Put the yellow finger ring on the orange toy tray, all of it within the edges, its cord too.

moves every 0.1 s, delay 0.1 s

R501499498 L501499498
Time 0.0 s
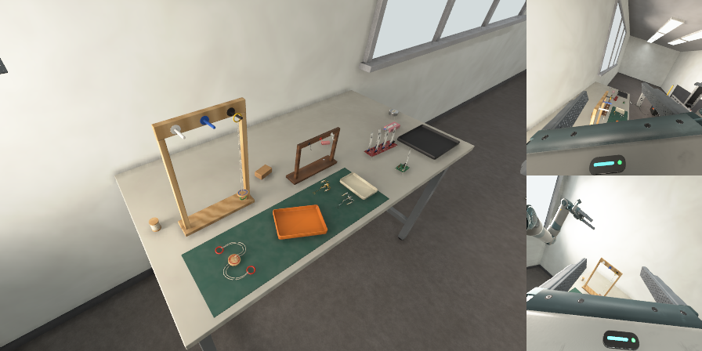C542 R561525302420507560553460575128e641600269 L408530349572507569565457437128e361609289

R498501501499501500500
R495503506498502499500
R488507515495503497500
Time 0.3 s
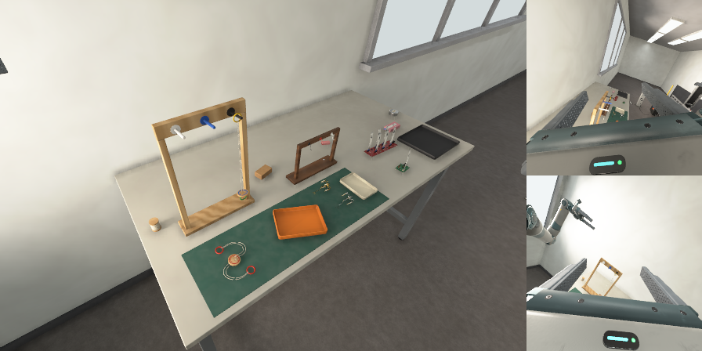C542 R560525302420507560553460575128e641599269 L408530348572507569565456437128e361609289

R481511525492505495494 L500499499
R473515535489507493500
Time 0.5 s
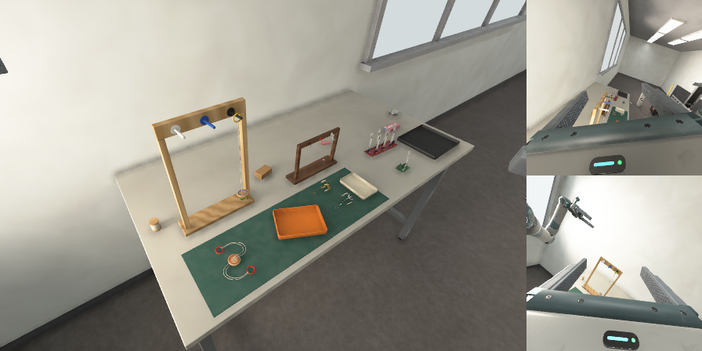C542 R559526304421509561553461575128e641598270 L408530348572507569565456437128e360609289

R467520544486509492494e489468535
R463522549485510491500e481465544
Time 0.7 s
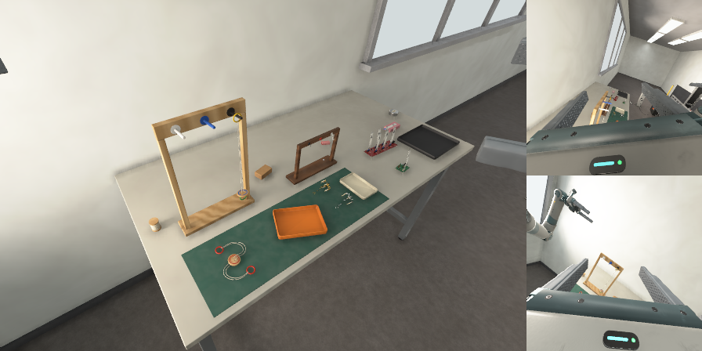C542 R555528309424515563555464576122e641594274 L408530349572507569565456437128e360609289

R461524552484510491492e473467548
R460524552485510490500e467467549
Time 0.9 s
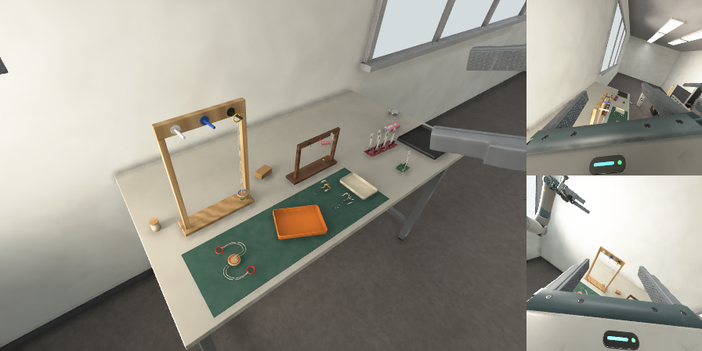C542 R549532318428525565557468576116e638589280 L408530349572507569565456437128e360609289

R460524552485510490491e462470548
R460524551485511491500e458473546
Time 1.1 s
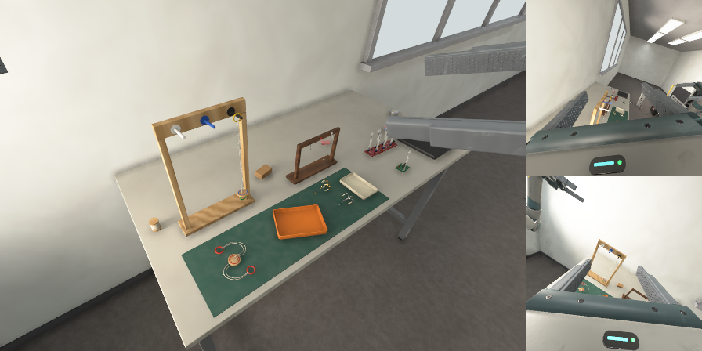C542 R542536326433534566559472575108e633583288 L408530349572507569565456437128e360609289

R461524551485511491490e455476543
R461525551486510491500e455477538
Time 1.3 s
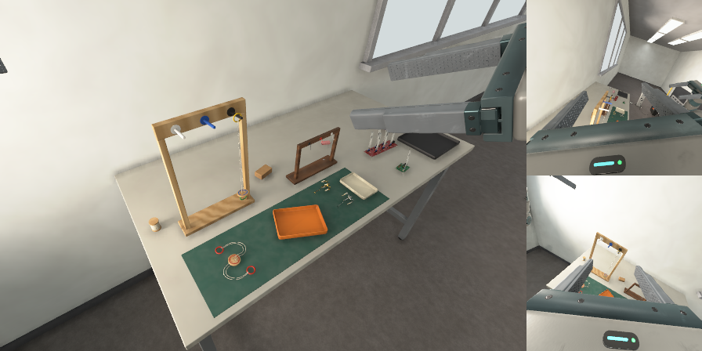C542 R536540335438544566562475575099e627578296 L407530348572507569565456437128e361609288

R461525551486509491491e463470531
R461525551487509492500e465471527
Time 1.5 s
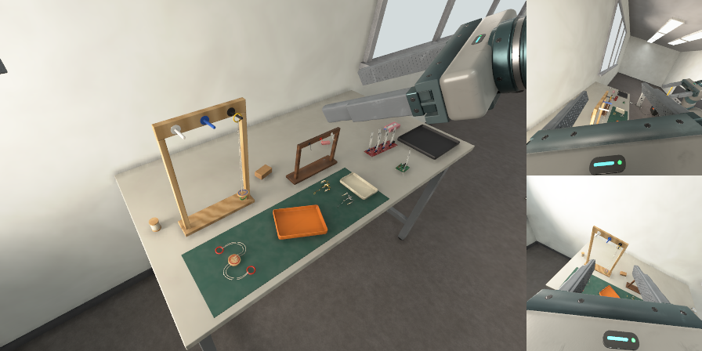C542 R529544344445552565565478573089e620574303 L408530348572507569565456437128e361609288

R462524551487509492490e459474527
R462525551488509492500
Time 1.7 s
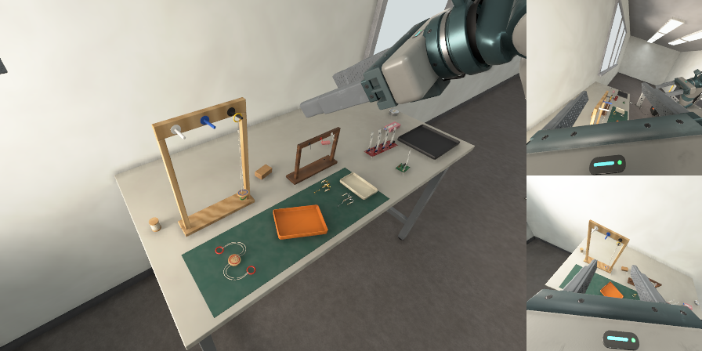C542 R523548353450560563567481572080e614569307 L408530348572507569565456437128e361609288

R461525551488509492492
R460526550489508493500
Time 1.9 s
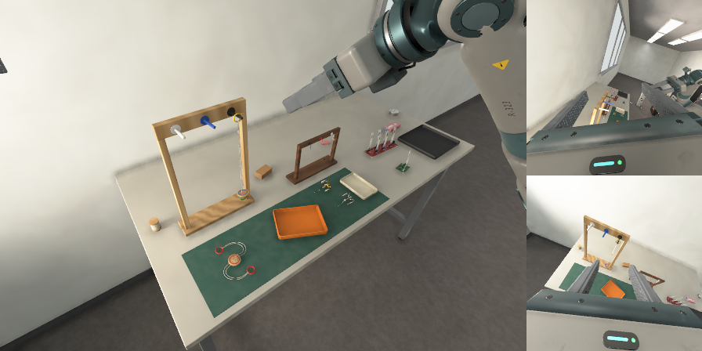C542 R516552361456567560570483570070e607566312 L408530348572507569565456437128e361609288

R461526550489508493495
R462527549489508493500
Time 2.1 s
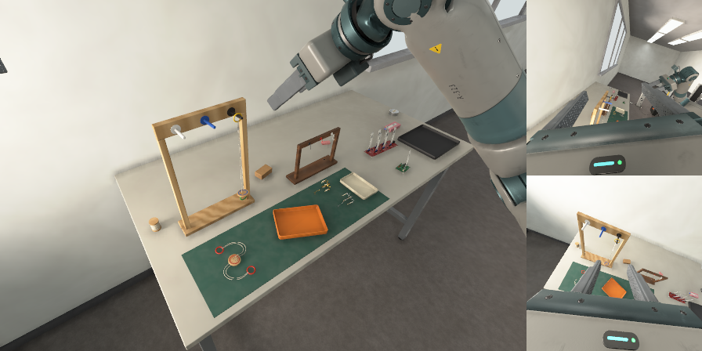C542 R510557370462573557572485567062e598563316 L408530348572507569565456437128e361609288

R463527549489508493500
R463528549490508493500
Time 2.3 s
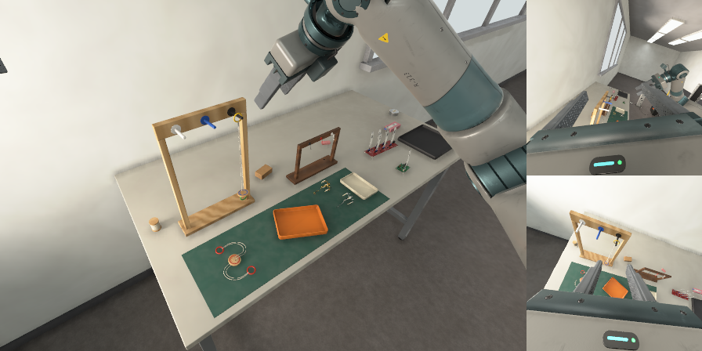C542 R503563379467578553574486566057e589561321 L407531348571507570565456438128e361610287

R464530548490507494500
R467531544491507494500
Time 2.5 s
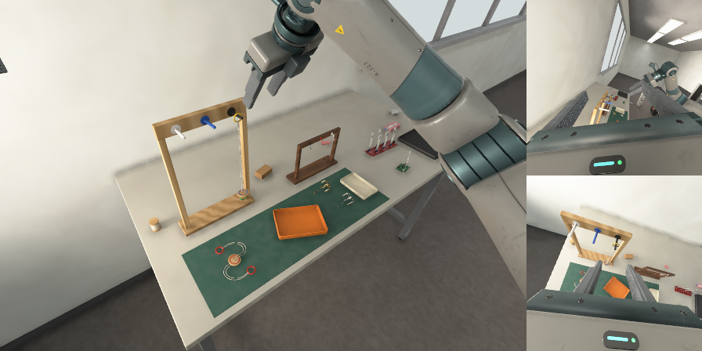C542 R496567387472583549576488564057e579558323 L407531348571507570565456438128e361610287

R472530538491507495500
R479526528493506495500
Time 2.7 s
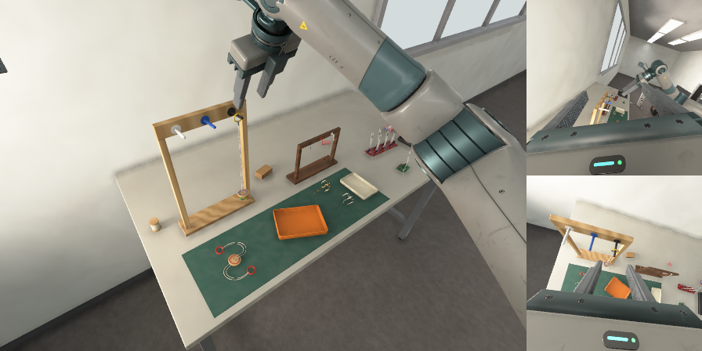C542 R491573395477587544578489562057e569555324 L407531348571507570565456438128e361610287

R487521519495504496500
R494514510
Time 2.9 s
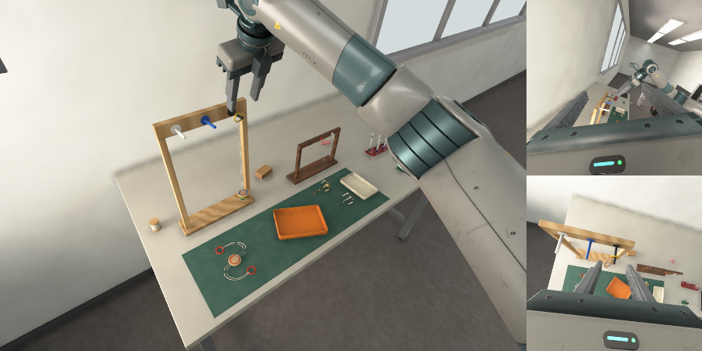C542 R486578401482590540580490559057e559553325 L408531347571507570565456438128e361610287

R499507504499501499500
R501502500500501500500
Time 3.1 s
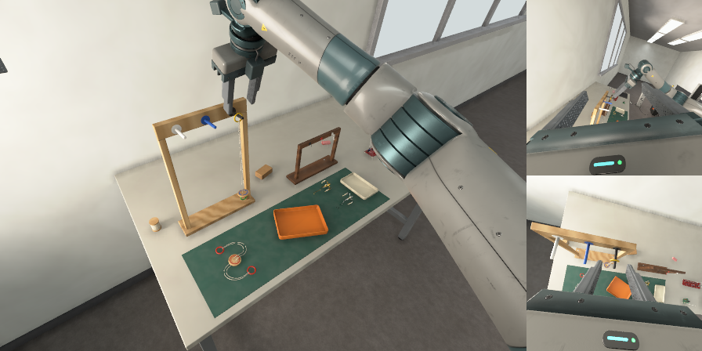C542 R485581403484591538580489558057e555552324 L408531347571507570565456438128e362609287

hold
hold
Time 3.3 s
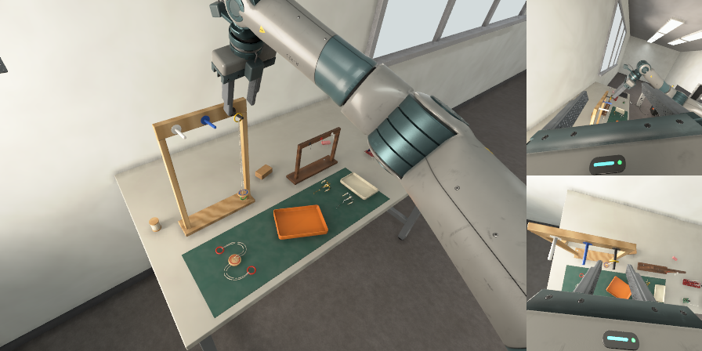C542 R485581404485591538581489558057e554552324 L408531347571507570565456438128e361609287

hold
hold
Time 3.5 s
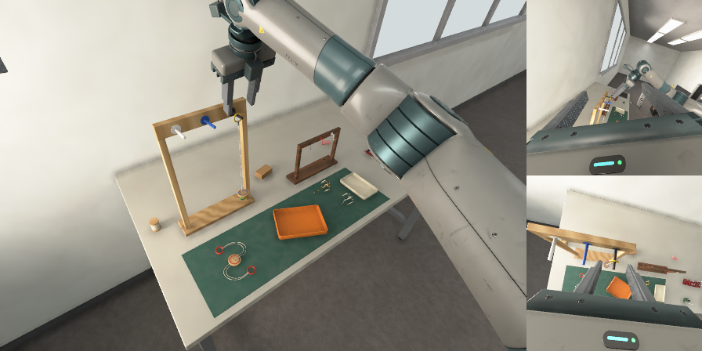C542 R485581404485591538581489558057e554552324 L408531347571507570565457438128e361610287

hold
R502498497
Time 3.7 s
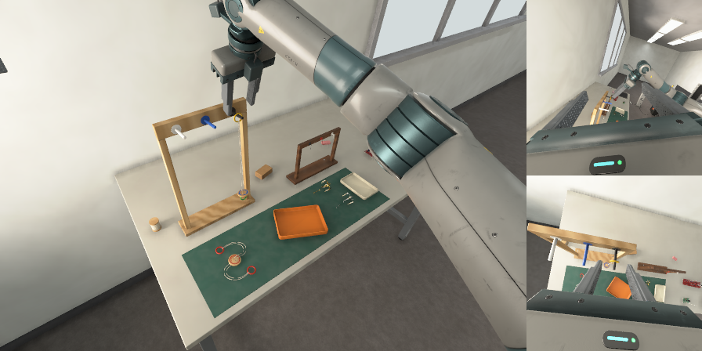C542 R485581404485591538581489558057e554552324 L408531347571507570565456438128e361610287

hold
hold
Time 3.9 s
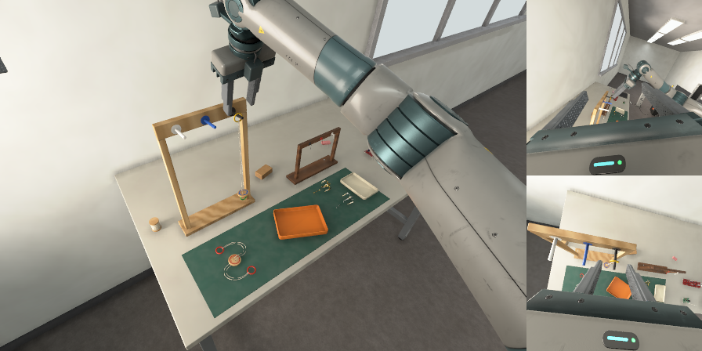C542 R485581404485591538581489558057e554552324 L408531347571507570565456438128e361610287

R501498497
hold
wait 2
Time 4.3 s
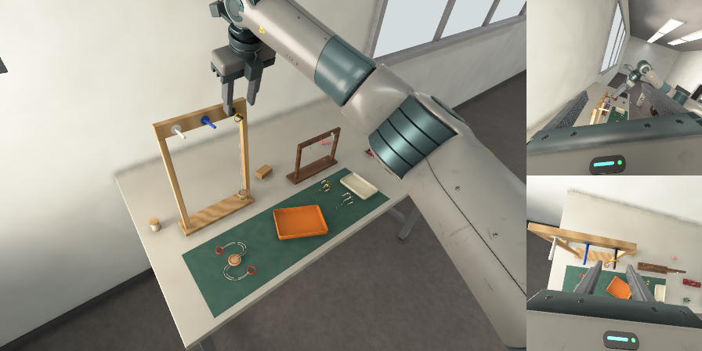C542 R485581404485591538581489558057e554552324 L408531347571507570565456438128e361610287

R500502500500500500497
R500507502
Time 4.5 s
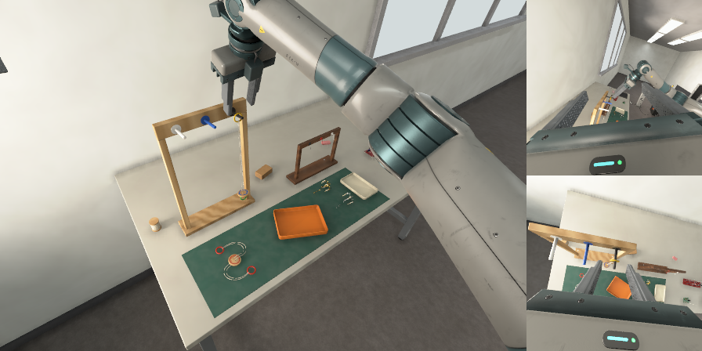C542 R485581404485591538581489558056e554552324 L408531347571507570565456438128e361610287

R498514505500501500497
R497520508500501501493
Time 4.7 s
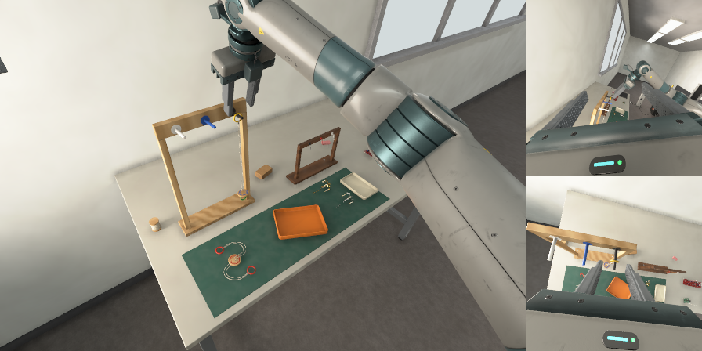C542 R484583404485591538581489558051e554552324 L408531347571507570565456438128e361610287

R496523509
R497524509
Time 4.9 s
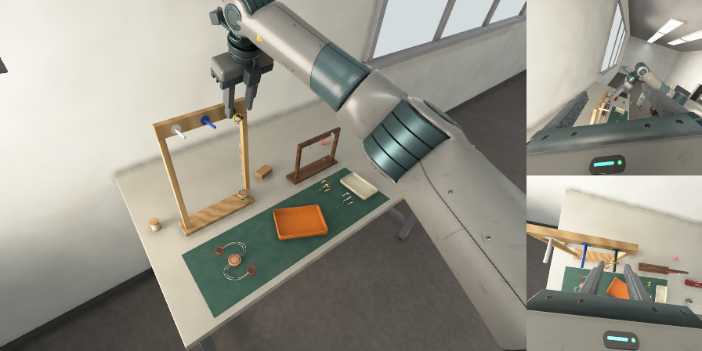C542 R484586406485591538581490557047e553553324 L408531347571507570565456438128e361610287

R498520508
R499515505
